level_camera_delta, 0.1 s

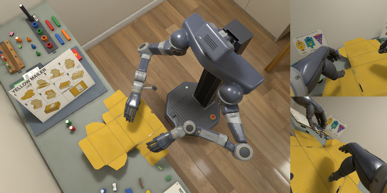R -142 1424 402, -16 81 -57, -22 -59 -78, 96, tips 15 -12 123, 21 104 125, 4 106 126, -12 107 121, -28 105 102. L -36 1387 228, -66 75 -4, 58 55 60, 44, tips 15 -17 124, 21 -76 126, 4 -76 125, -12 -77 122, -28 -79 110. Base. Camera 2372, -5 94 34, 100 5 0

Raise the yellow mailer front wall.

R499501500500500500500t500500500i500501500m500499500r500500500l500500500 L498501501500500500499t500500500i500500500m500500500r500500500l500500500 B480496500
